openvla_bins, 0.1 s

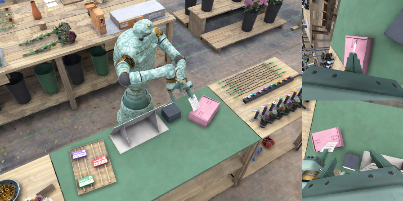R 182 -40 1821, 32 77 55, -55 62 -56, 100. L 308 -27 1989, 49 85 18, -50 11 86, 0. Base. Camera 1632, -1 -68 -73

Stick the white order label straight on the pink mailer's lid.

141 139 133 126 131 127 233 146 128 129 128 123 123 0 128 128 128
